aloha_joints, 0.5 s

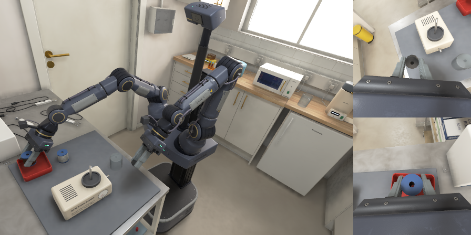R joints -24 66 -37 53 28 29 160, 781 -97 75, 65 13 -75, 19 -98 0, 40. L joints -100 16 -101 123 -19 16 172, 472 234 204, 70 6 -71, -23 -92 -30, 31. Torso joints 492. Base. Camera 750 635 755, -62 -56 -55, -75 64 18
[-1.744, 0.286, -1.766, 2.145, -0.325, 0.272, 2.996, 0.28, -0.416, 1.154, -0.639, 0.918, 0.484, 0.504, 2.801, 0.37, 0.492, 0.000, 0.000, 0.000]

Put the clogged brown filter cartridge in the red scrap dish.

[-1.743, 0.286, -1.765, 2.145, -0.325, 0.272, 2.996, 0.00, -0.388, 1.197, -0.606, 0.936, 0.501, 0.437, 2.771, 0.52, 0.492, 0.000, 0.000, 0.000]
